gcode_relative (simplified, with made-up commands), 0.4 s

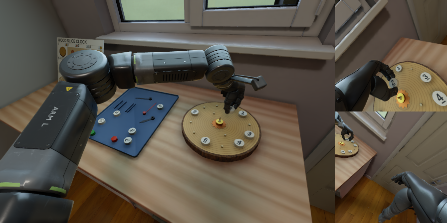R 300 -380 361, 1 0 -100, 100 0 1, 96, tips 15 -12 123, 21 106 124, 4 106 125, -13 107 122, -28 104 102. L 640 73 100, -1 1 -100, -94 33 1, 24, tips 16 -26 124, 24 -64 125, 6 -64 125, -10 -42 56, -22 -41 51. Base. Head 29 30. Camera 174 42 465, 64 41 -65, 47 -88 -10

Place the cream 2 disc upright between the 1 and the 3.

T1 G91 G1 X-0.2 Y-0.4 Z-0.1
T2 G91 G1 X7.3 Y-65.1 Z-29.1 A-0.1 B-0.4 C1.5 S8.7
